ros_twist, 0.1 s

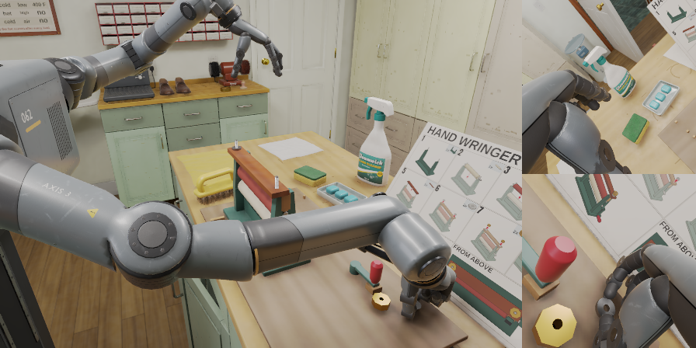R 769 -263 10, 0 0 -100, 86 51 0, 10, tips 17 26 108, 25 60 110, 6 44 75, -13 40 67. L 569 252 367, 0 0 -100, -100 0 0, 96, tips 17 13 122, 29 -106 123, 6 -107 125, -18 -107 121. Base. Camera 409 -676 503, 16 89 -42, 98 -18 -2

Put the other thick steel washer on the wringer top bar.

right_twist: {linear: {x: 0.000, y: 0.000, z: 0.000}, angular: {x: 0.00, y: 0.00, z: 0.00}}
right_gripper: {position: 0.000}
right_thumb: {thumb_x: -0.001, thumb_y: -0.035, thumb_z: 0.000}
right_index: {index_x: -0.001, index_y: 0.031, index_z: 0.002}
right_middle: {middle_x: 0.000, middle_y: 0.000, middle_z: 0.000}
right_ring: {ring_x: 0.000, ring_y: 0.000, ring_z: 0.000}
left_twist: {linear: {x: 0.000, y: 0.000, z: 0.000}, angular: {x: 0.00, y: 0.00, z: 0.00}}
left_gripper: {position: 0.096}
left_thumb: {thumb_x: 0.000, thumb_y: 0.000, thumb_z: 0.000}
left_index: {index_x: 0.000, index_y: 0.000, index_z: 0.000}
left_middle: {middle_x: 0.000, middle_y: 0.000, middle_z: 0.000}
left_ring: {ring_x: 0.000, ring_y: 0.000, ring_z: 0.000}
cmd_vel: {linear: {x: 0.000, y: 0.000}, angular: {z: 0.00}}
